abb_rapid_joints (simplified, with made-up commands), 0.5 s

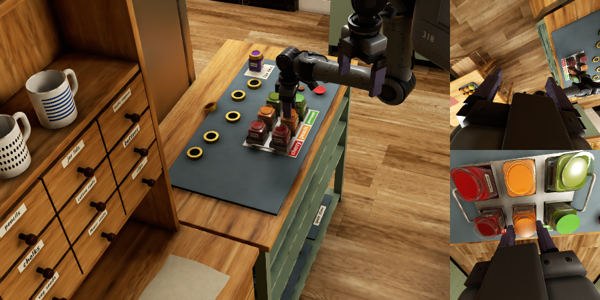R joints -4 -11 68 101 -2 -89 -17, 161 -547 106, 0 0 -100, -76 -65 0, 45. L joints 152 1 -115 115 -38 45 -147, 316 -54 583, 0 0 -100, 0 -100 0, 94. Torso joints 695. Base. Camera 1048 714 1333, -33 -66 -67, -86 51 -8
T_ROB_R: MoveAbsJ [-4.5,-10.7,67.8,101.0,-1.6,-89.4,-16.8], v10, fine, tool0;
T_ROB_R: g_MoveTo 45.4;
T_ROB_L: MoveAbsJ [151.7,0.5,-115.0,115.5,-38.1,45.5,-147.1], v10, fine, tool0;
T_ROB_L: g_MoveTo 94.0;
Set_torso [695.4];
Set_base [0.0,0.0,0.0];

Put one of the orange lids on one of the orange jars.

T_ROB_R: MoveAbsJ [-4.5,-10.7,67.7,100.8,-1.6,-89.2,-16.7], v10, fine, tool0;
T_ROB_R: g_MoveTo 70.4;
Set_base [0.1,0.1,0.0];
